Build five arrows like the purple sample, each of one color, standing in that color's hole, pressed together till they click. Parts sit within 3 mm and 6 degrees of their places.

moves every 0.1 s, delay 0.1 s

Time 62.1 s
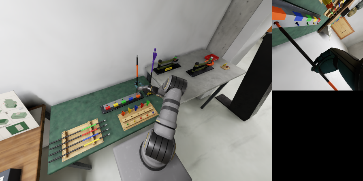C549 R507656405455498589411504455005t513531605i517549605m503548604e550588331

R499505500
R500505500
hold
hold
hold
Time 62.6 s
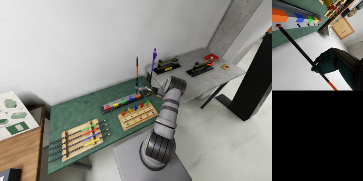C549 R506658405455497589411504455005t513531605i517549605m503548604e550589332

hold
R500504500
R500508500
R500511500
R500510500501500500500
R501507498502500501500
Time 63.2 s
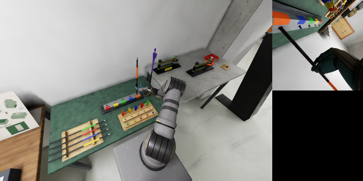C549 R507660405455497589411504455005t513531605i517549605m503548604e550591332

R502505496504500502500
R502503496
hold
hold
hold
